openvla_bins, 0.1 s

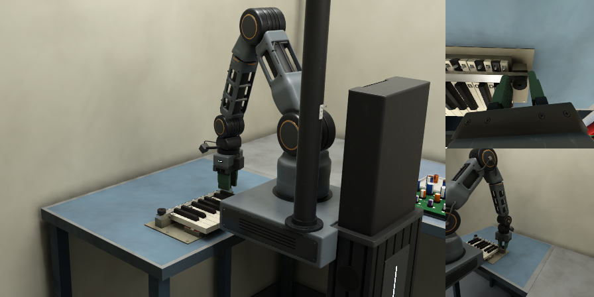R 15 109 1908, -2 95 30, 50 -25 83, 32. Base. Camera 735, 2 -95 -30

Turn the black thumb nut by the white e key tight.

128 128 128 129 88 115 105 128 128 128
